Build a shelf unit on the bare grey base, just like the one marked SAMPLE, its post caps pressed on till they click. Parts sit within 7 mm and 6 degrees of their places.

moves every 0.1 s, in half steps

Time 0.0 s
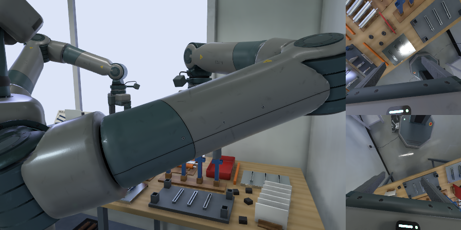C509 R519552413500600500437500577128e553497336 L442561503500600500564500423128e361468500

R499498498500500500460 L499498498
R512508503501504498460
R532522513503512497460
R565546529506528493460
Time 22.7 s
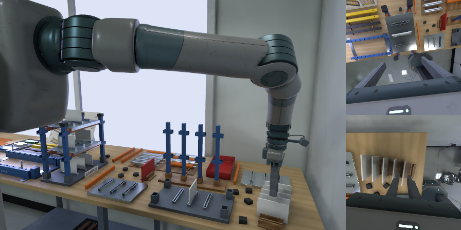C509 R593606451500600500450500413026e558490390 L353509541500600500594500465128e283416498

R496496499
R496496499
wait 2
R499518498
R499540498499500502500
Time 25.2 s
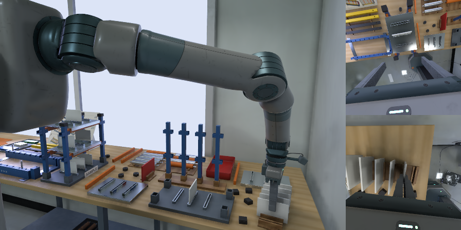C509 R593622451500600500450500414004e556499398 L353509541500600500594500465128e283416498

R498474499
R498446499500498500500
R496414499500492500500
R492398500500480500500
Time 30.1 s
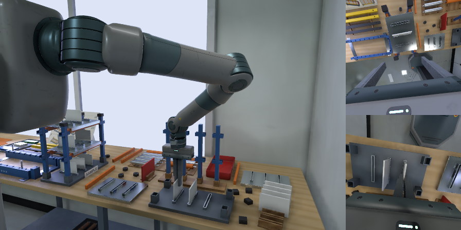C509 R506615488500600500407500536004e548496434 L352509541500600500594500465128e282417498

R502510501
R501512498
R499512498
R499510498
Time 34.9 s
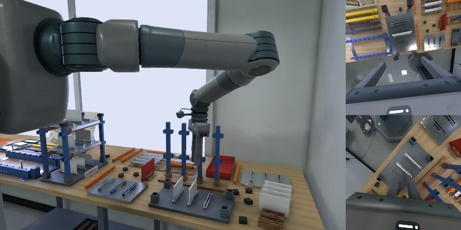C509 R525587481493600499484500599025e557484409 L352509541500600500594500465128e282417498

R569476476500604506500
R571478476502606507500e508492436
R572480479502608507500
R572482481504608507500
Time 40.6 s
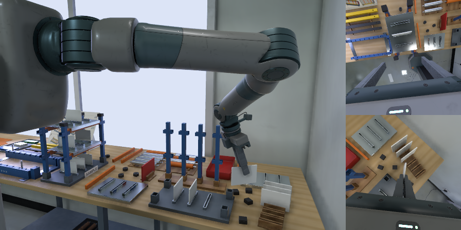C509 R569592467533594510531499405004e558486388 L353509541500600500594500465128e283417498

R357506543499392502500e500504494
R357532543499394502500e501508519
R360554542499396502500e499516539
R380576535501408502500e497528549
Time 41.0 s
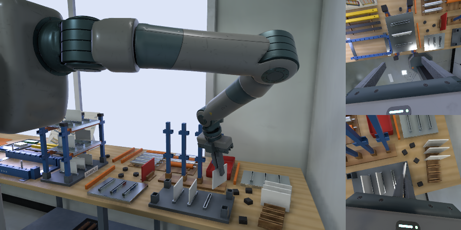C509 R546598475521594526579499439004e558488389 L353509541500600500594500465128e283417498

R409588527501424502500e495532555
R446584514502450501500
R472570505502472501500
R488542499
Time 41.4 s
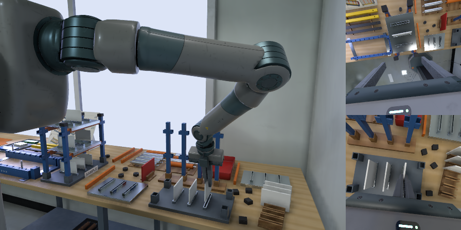C509 R537611478513594532593500464004e558493396 L353509541500600500594500465128e283417498

hold
hold
R498500499
hold
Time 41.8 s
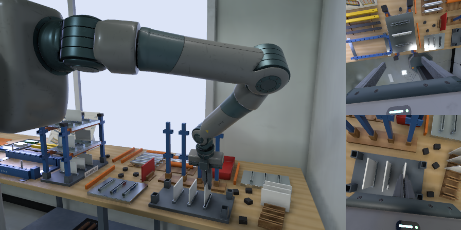C509 R537613477512594532594500465004e557494397 L353509541500600500594500465128e283417498

hold
R501500498
R501504498
R500508500498502499500
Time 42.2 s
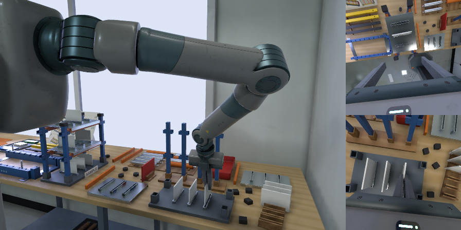C509 R537613478512594532593500465004e557494397 L353509541500600500594500465128e283417498

R500510500
R500510500
R501510498
R498510499
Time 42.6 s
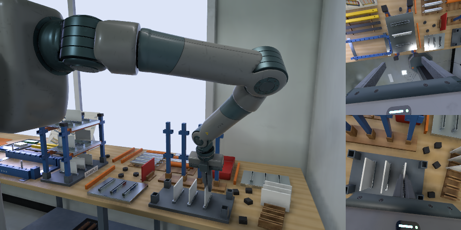C509 R538615478513594531593500464004e557495399 L353509541500600500594500465128e283417498

R498510499
R498510499e498514501
R499512498e497520497
R499512498
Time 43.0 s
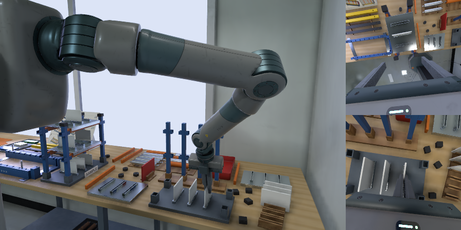C509 R537617478513594531593500464004e557497399 L353509541500600500594500465128e283416498

R499512498
R499508498
hold
R499504498
R498498499500500500500
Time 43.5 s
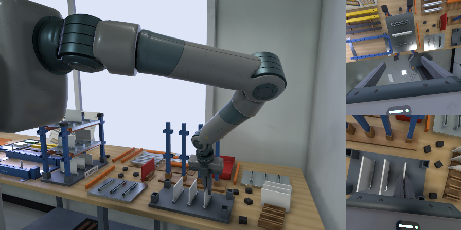C509 R537618478513594532593499464004e556499399 L352509541500600500594500465128e283416498

hold
hold
hold
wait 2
R499498498
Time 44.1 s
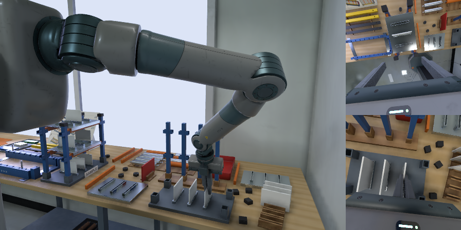C509 R537618478513594532593500464004e556499399 L353509541500600500594500465128e283416498

R499498498500500500510
R499498498500500500506
R499494498
R499474498
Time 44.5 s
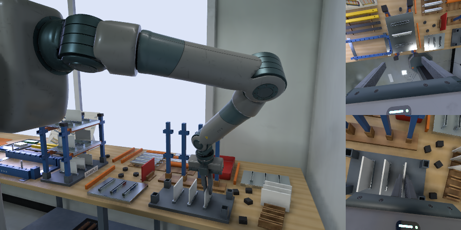C509 R537618478513594532593500464009e556499398 L353509541500600500594500465128e283416498

R500446500500500500524
R500418500
R499398502
R507376519498500501500e508442479
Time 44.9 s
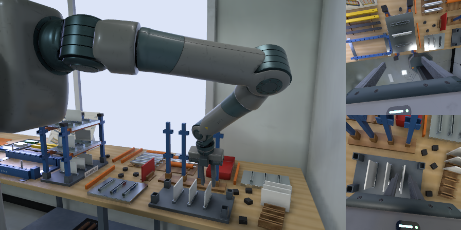C509 R538607478513594532593500464033e557494394 L353509541500600500594500465128e283416498

R516360540493500502500
R528352562484498506500
R537350575474498509500
R541352584470498512500
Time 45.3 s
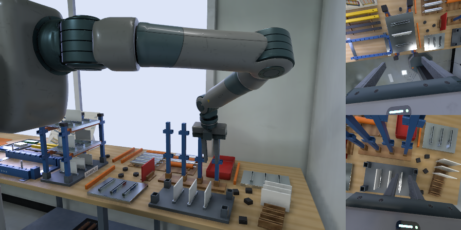C509 R542584486511596525593499464033e558484396 L352509541500600500594500465128e283416498

R539352590465498515500
R535354597467498514500e475434632
R532358602470498512500
R527372597476500510500
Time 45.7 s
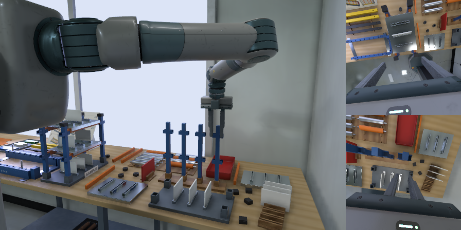C509 R549561502503600507594500465033e555474415 L353509541500600500594500465128e283417498

R523390589486500506500
R519416572493500502500
R515444552
R510480530
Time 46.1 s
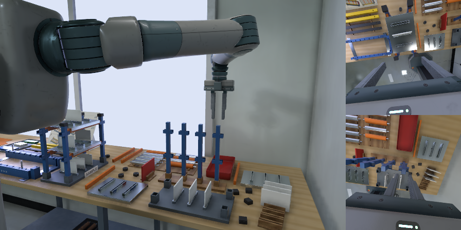C509 R553547515499600500594500465033e550468430 L352509541500600500594500465128e282417497

R504510514
R501518502
hold
R501504498
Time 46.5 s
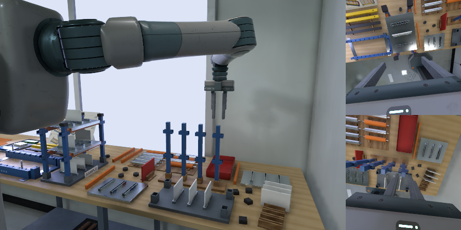C509 R554547518500600500594500465033e549469433 L353509541500600500594500465128e282417497

R499500498500500500500
R499500498
hold
R499510498
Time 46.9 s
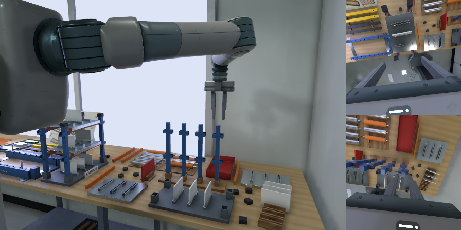C509 R554548518500600500594500465033e549469433 L352509541500600500594500465128e282417497

R497528495500502500500
R497550495
R497566495
R499568498
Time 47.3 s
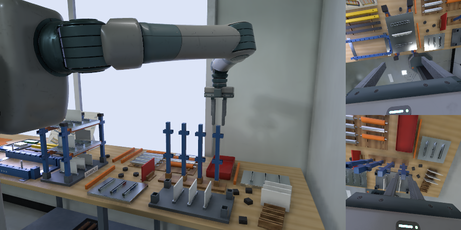C509 R554555517500600499593500464033e549472433 L352509541500600500594500465128e282417497

R499560498
R499542498
R499524498
hold
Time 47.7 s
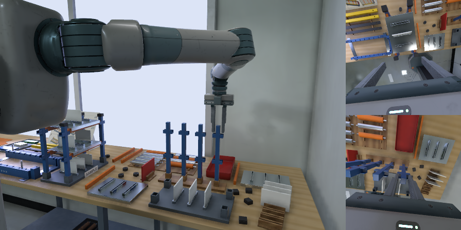C509 R554563517500600499593500464033e549476434 L353509541500600500594500465128e282417497

hold
R499498498502500501467
hold
R499498498
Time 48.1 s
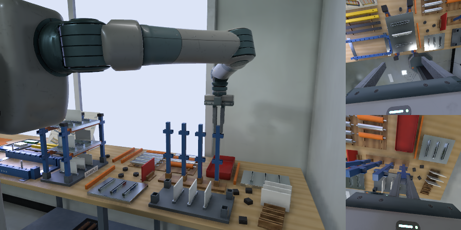C509 R554564517500600500593500464017e549476434 L352509541500600500594500465128e282417497

hold
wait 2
R498474499
R498446499
R498416499
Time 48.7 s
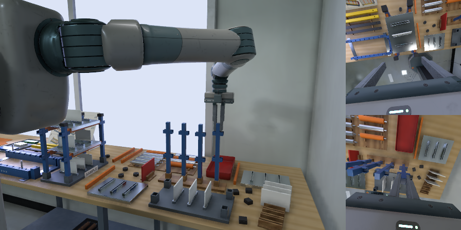C509 R554559517500600500593500464017e549475433 L353509541500600500594500465128e282417497

R495402496
R486408490
R470422481e501462488
R436434463e506458473
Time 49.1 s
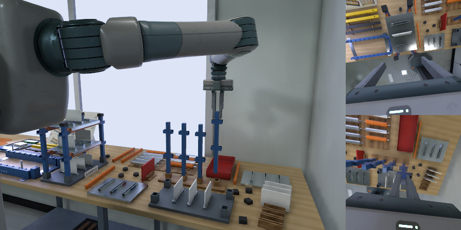C509 R551545516500600500593500464017e550469431 L352509541500600500594500465128e282417497

R401438445e509458459
R369438432e509462461
R347440432
R332456453498502499500
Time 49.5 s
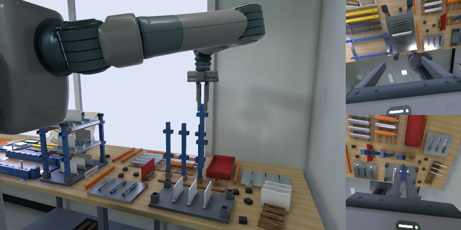C509 R530536506500600501593500464017e551462423 L353509541500600500594500465128e282417497

R329480481
R334518514
R347550534e457504600
R371568537
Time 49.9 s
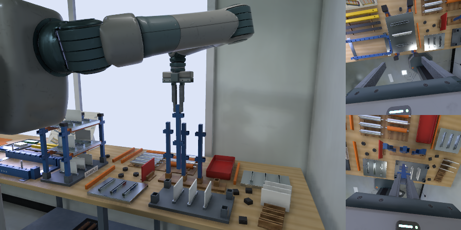C509 R504539508501600500593499464017e547460433 L352509541500600500594500465128e283417498

R400568530
R437562516
R470552504
R488536497
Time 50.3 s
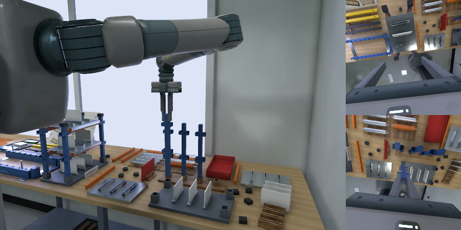C509 R494549512501600499593499464017e542464444 L352509541500600500594500465128e282417497

hold
hold
hold
hold
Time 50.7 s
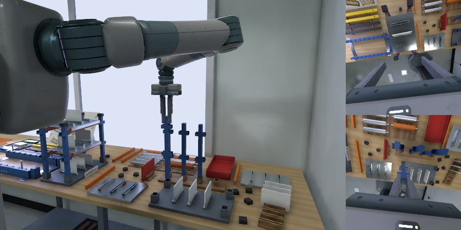C509 R494551512500600500593500464017e542465444 L352509541500600500594500465128e282417497

hold
R501496498
R501498498
R501502498
R501506498
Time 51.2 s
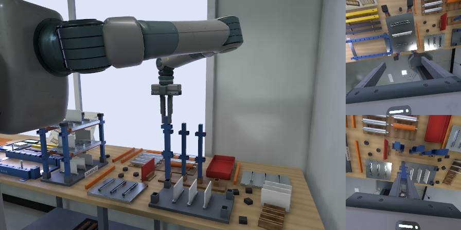C509 R494551512500600500593500464017e542465444 L352509541500600500594500465128e282417497

R501510498
R501512498
R499512496
R499512496
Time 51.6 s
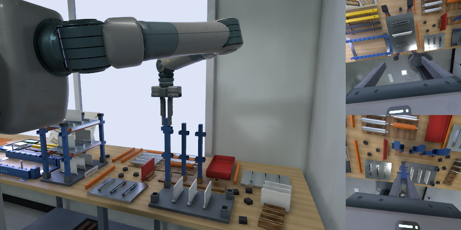C509 R494554512500600500593500464017e542466445 L352509541500600500594500465128e282417497

R501512496
R501512498
R501512498
R501512498500498500500
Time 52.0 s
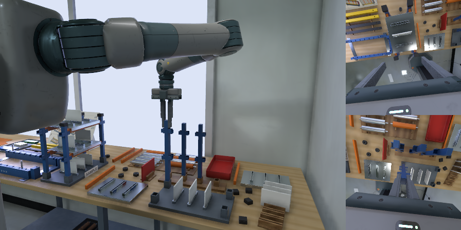C509 R494556512500600500593500464017e543468445 L352509541500600500594500465128e282417497

R501512498
R501512496
R501512496
R501512496
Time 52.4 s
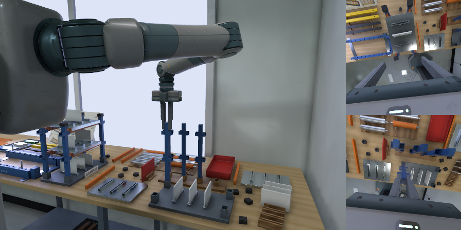C509 R494558512500600500593500464017e543469445 L352509541500600500594500465128e282417497

R501512498
R501512498
R499512498
R499512498
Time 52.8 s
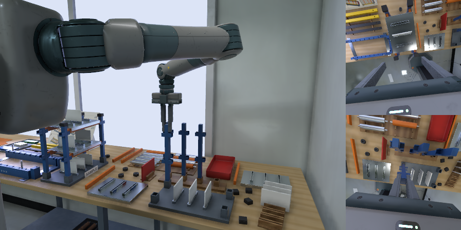C509 R494561512500600500593500464017e543471445 L352509541500600500594500465128e282417497

R499512498
R501510498
R501506498e496498505
hold
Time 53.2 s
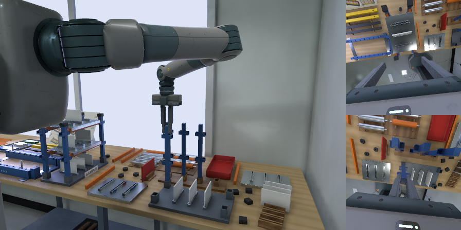C509 R494563512500600499593500464017e542471446 L352509541500600500594500465128e282417497

hold
hold
hold
R501498498
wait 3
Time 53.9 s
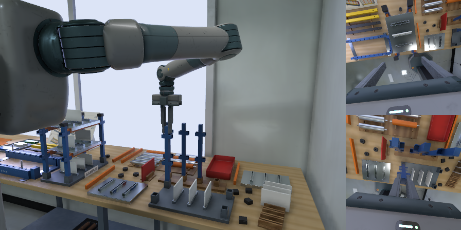C509 R494563512500600499593500464017e542471446 L352509541500600500594500465128e282417497

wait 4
R501498498500500500516
hold
hold
hold
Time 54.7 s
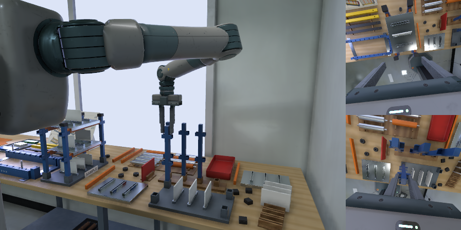C509 R494563512500600499593500464033e542471446 L352509541500600500594500465128e282417497

R499492498
R499470496
R499446496
R501430498
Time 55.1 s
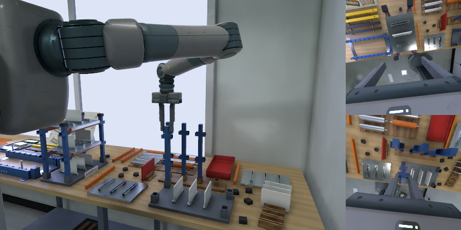C509 R494559512500600499593500464033e542469445 L352509541500600500594500465128e282417497

R500424508
R500430537
R498440572
R499456608502500501500e446484574
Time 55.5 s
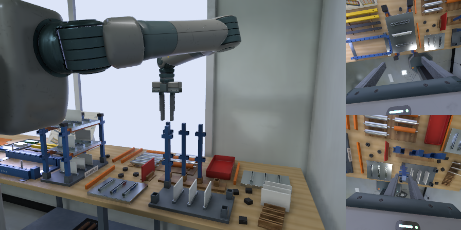C509 R494548517500600500593500464033e540464447 L352509541500600500594500465128e282417497

R501470623
R502484617
R505496593
R503514557
